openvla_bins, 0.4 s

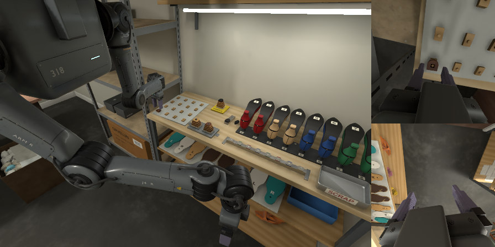R 132 314 552, 4 81 59, -36 56 -75, 94. L -199 -125 1280, 4 81 58, 82 30 -49, 45. Base. Camera 699, -4 -81 -59

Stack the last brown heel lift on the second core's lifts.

128 128 128 128 128 128 255 128 132 131 128 128 128 121 128 128 128
